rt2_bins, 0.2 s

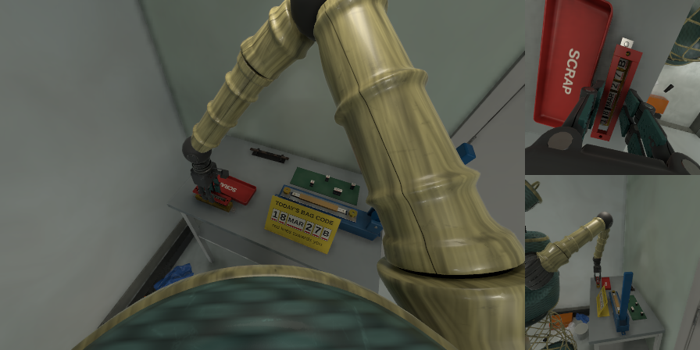R 610 178 71, 1 0 -100, -90 44 -1, 35. Base. Head -2 49. Camera 128 -4 730, 65 -3 -76, -4 -100 0

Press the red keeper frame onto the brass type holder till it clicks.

0 128 128 125 128 128 128 199 128 128 128 128 128
